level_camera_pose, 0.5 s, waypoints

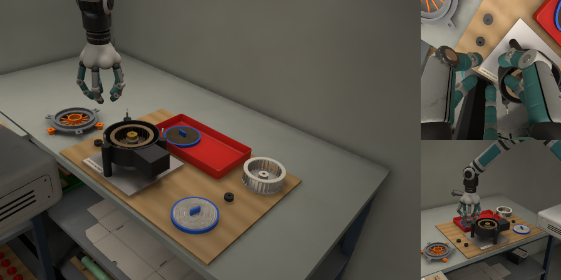R -263 468 944, 0 100 0, 54 0 -84, 45, tips 0 -32 147, 29 -9 147, 17 24 147, -17 24 147, -28 -9 147. Base. Camera 652, 4 53 84, 100 -7 0
R434617486500600500554500416045t500500500i500500500m500500500r500500500l500500500 B500500500

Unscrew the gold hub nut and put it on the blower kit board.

R447617473500600500517500401038t500504499i496501499m497497499r502497499l504501499
